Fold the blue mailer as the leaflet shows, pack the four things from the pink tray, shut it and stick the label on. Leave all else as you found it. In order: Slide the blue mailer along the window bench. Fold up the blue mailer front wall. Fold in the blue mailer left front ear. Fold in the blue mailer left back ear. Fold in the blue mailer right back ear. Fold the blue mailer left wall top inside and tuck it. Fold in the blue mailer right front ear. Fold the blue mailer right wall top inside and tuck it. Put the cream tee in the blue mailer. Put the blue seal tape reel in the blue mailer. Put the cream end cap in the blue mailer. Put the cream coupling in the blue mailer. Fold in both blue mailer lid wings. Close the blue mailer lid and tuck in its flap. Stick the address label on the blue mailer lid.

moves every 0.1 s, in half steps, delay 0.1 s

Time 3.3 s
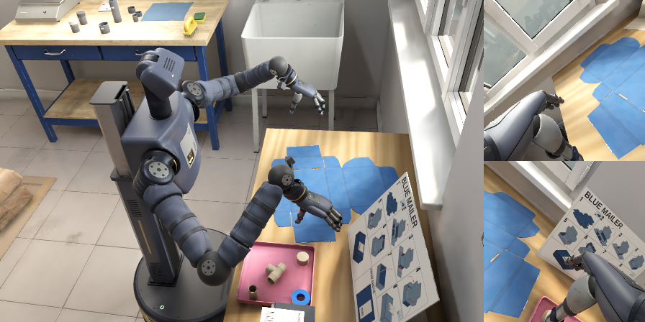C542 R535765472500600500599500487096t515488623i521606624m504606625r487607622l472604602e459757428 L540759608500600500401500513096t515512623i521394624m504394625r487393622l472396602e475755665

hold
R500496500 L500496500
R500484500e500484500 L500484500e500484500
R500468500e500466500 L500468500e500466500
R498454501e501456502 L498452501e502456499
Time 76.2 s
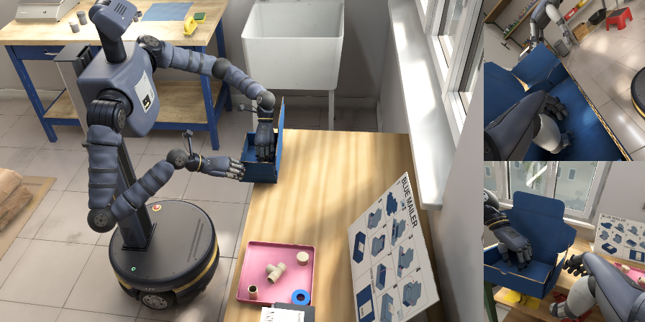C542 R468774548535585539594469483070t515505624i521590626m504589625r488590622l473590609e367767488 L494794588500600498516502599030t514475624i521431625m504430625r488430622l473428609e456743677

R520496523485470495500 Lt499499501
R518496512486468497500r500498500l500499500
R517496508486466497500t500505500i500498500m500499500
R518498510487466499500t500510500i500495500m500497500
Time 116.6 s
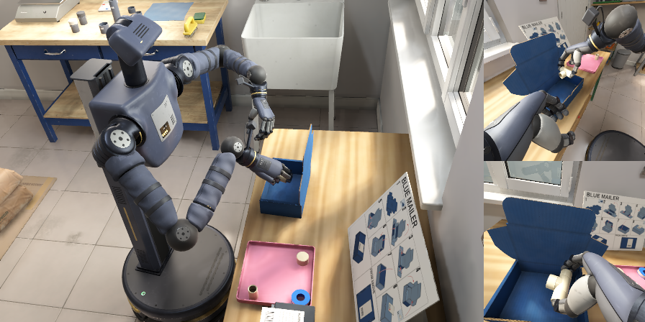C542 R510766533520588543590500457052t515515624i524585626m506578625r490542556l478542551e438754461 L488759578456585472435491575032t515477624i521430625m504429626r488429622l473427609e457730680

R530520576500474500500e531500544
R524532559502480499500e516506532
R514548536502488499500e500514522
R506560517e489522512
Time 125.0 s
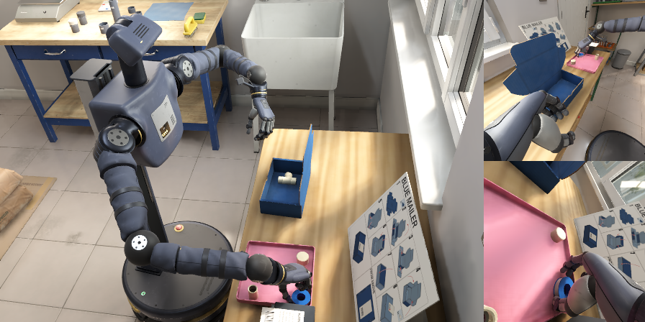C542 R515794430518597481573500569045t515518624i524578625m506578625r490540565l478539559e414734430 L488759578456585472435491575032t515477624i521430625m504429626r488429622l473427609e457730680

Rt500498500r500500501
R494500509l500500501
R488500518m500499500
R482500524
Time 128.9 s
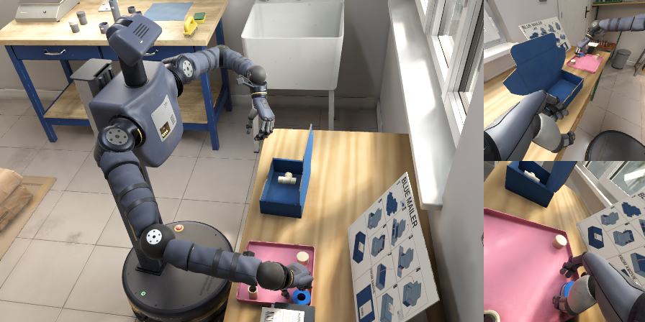C542 R513794433500600500571500570042t515519624i524575625m506575625r490540566l479539559e424734435 L488759578456585472435491575032t515477624i521430625m504429626r488429622l473427609e457730680

R504468499497486492500t500506499i500497500m500498500r500500499l500500499
R509472499495478489500t500504500i500495500m500496500r500501500l500500501
R511486498493472485500t500504500m500496500r500500501l500500501
R515494497491466482500i500496500m500496500r500500501
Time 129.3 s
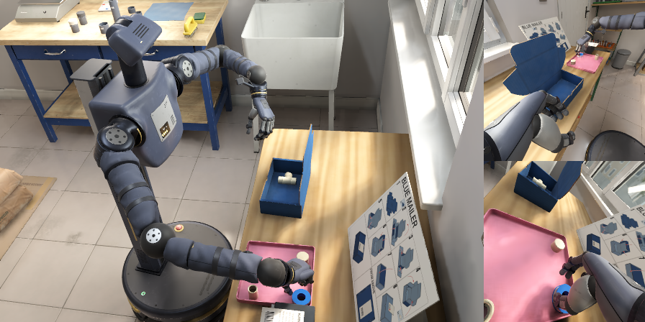C542 R515789432508600497559498580034t515523624i524571625m506572625r490540566l479539560e425732435 L488759578456585472435491575032t515477624i521430625m504429626r488429622l473427609e457730680

R515498497490462478500i500499500m500499500
R514500496491464479500t500506499i500497500m500498500r500500498l500500498
R512504497492468484500t500499500i500499500m500501500r500500499l500500499
R508504497492480488500t500504499i500497499m500498499r500500499
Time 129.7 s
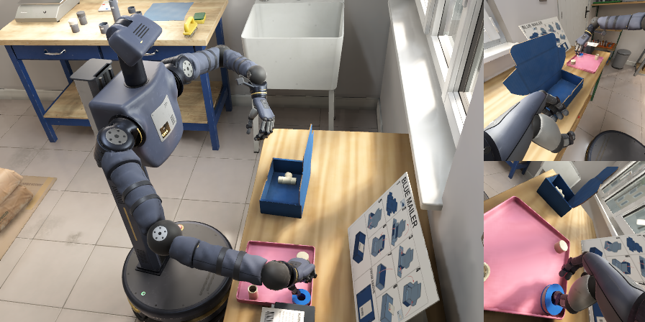C542 R519789431524597494536496593028t515527624i524568625m506570625r490540565l479539559e430733438 L488759578456585472435491575032t515477624i521430625m504429626r488429622l473427609e457730680

R503506501497490495500t500500501i500499500m500497500r500500501l500500501
R499504498t500502500i500499500m500499500
R500502500t500507499i500496500m500497500r500501498l501500498
Rt500501500i500501500m500500501r500501500l501500500
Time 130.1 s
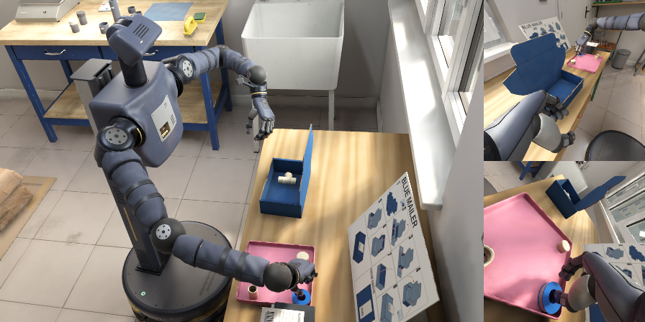C542 R519790431527596494531497595023t515529624i524566625m506568625r490540565l479539559e431733438 L488759578456585472435491575032t515477624i521430625m504429625r488429622l473427609e457730680

Rt500505499i500499500m500498500r500500499l500500499
Rt500496501i500502501m500500501r500499501l500500501
R499504498i500501500
R498508497r500500501
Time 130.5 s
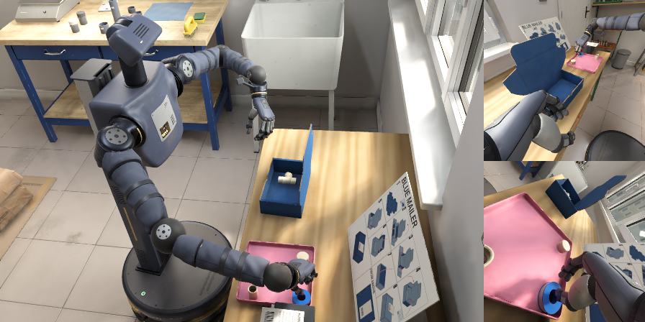C542 R519790431526596494531497595023t515529624i524567626m506567626r490540565l479539559e431733439 L488759578456585472435491575032t515477624i521430625m504429626r488429622l473427609e457730680

R499510498
R500510500
R500510500
R500508500
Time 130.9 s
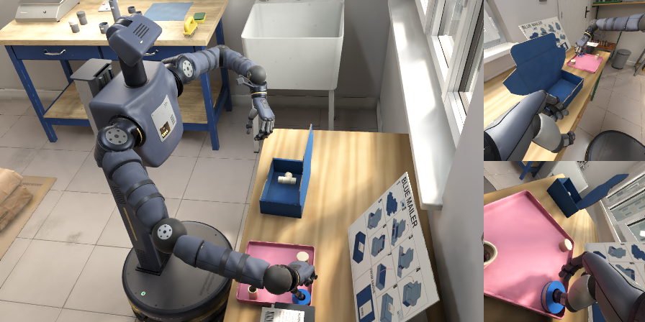C542 R519792431526596494531497595025t515527624i524567625m506567626r490540566l479539559e432734439 L488759578456585472435491575032t515477624i521430625m504429625r488429622l473427609e457730680

R500508500
R499508498
hold
hold
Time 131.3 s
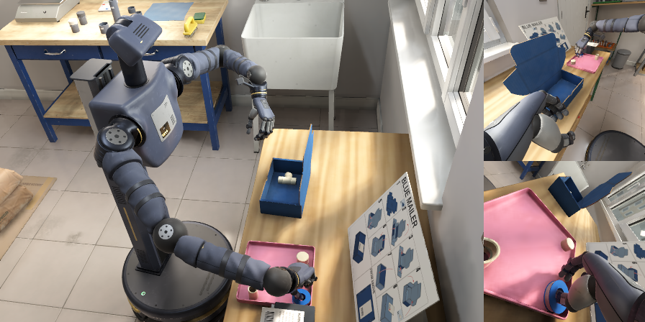C542 R519794431526596494531497595025t515527624i524567625m506567626r490540566l479539559e432734440 L488759578456585472435491575032t515477624i521430625m504429626r488429622l473427609e457730680

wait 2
Rt500503500i500498500m500497499
Rt500504499i500499500m500498499
Rt500508498i500498499m500496498r500500498l500500499
Rt499500500i500501500m501500500r499500500l500500501
Rt500503500i500499500m500498500r500500499l500500499
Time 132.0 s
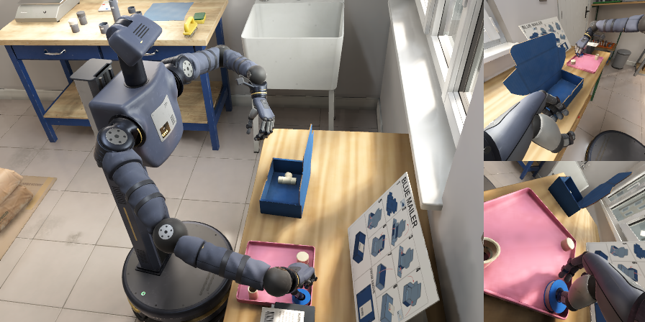C542 R519794431526596494531497595017t515533623i524565624m506564624r490540565l479539559e432734440 L488759578456585472435491575032t515477624i521430625m504429626r488429622l473427609e457730680

Rt501507498i499496499m500497499r500501498l500500498
Rt500500501i500500501m500499501r500500501l501500500
Rt500498501i500498501m500498501
Rt499495501i501498501m500502501
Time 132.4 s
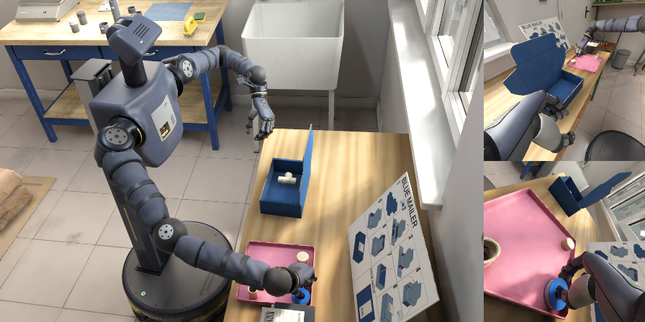C542 R519794431526596494531497595016t515533624i523564625m506562625r490540566l479539559e432734440 L488759578456585472435491575032t515477624i521430625m504429626r488429622l473427609e457730680

Rt500502500i500499500m500499500
Rt501508498i500498499m500496499r500500498l500500499
Rt500502500i500497500m500497500r501500500l500500501
Rt500502499i500496499m500498499l500500499
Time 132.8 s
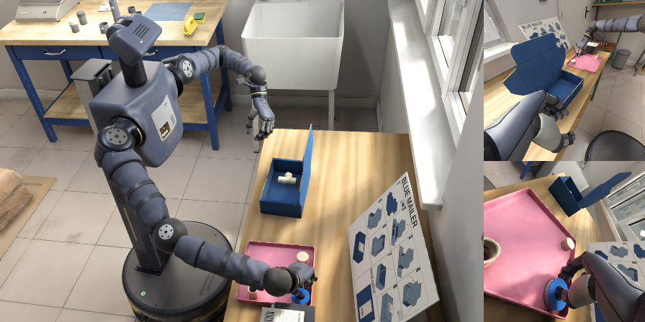C542 R519794431526596494531497595012t515535624i524562625m506561625r490540565l479539559e432734440 L488759578456585472435491575032t515477624i521430625m504429626r488429622l473427609e457730680

Rt500507498i499494499m500496498r500501498l500500498
Rt501513496i499494498m499495497r499500497
Rl501500497
Rt502512496i499494498m500495498r500500497
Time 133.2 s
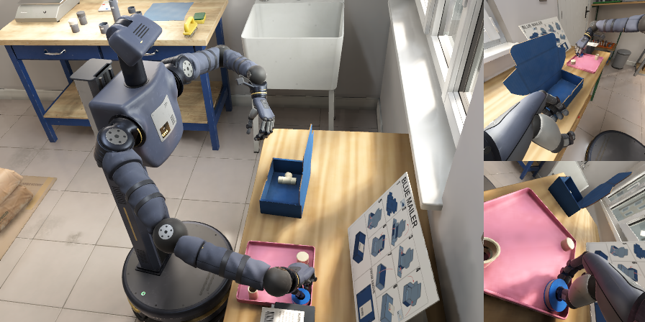C542 R519794431526596494531497595009t515536624i524560625m506560624r490540563l479539556e432734440 L488759578456585472435491575032t515477624i521430625m504429626r488429622l473427609e457730680

Rl501501498
Rr500500497l500500498
Rr500500497l500500498
Rt501507498i499496499m499496499l500500498
Rr500501497l500501498
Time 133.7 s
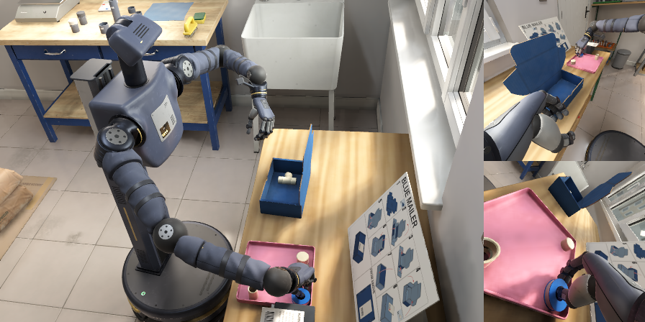C542 R519794431526596494531497595009t515536623i524560625m506560625r490540559l479540553e432734440 L488759578456585472435491575032t515477624i521430625m504429626r488429622l473427609e457730680

R501492502e496490493
R498482504l500501499e490488488
R494466506r499501499l500501499
R492454513
